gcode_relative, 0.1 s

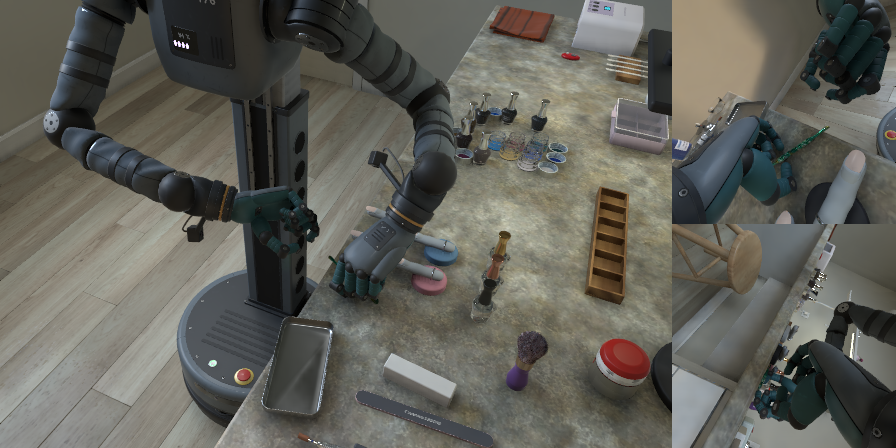R 222 245 33, 29 91 -29, -95 31 0, 9, tips 17 30 106, 18 64 108, 6 43 74, -10 40 66, -22 39 59. L 239 345 -4, 1 -1 -100, -87 50 -1, 10, tips 17 -29 106, 18 -65 108, 6 -43 74, -10 -40 66, -21 -39 60. Camera 806 523 639, -70 -28 -65, -40 92 4

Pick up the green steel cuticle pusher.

T1 G91 G1 X0.0 Y0.0 Z0.0 A0.0 B0.0 C0.0 S8.7
T2 G91 G1 X0.0 Y0.0 Z0.0 A0.0 B0.0 C0.0 S2.7
T2 M100 (thumb) 0.0 -1.5 0.0
T2 M100 (index) 0.0 1.5 0.0
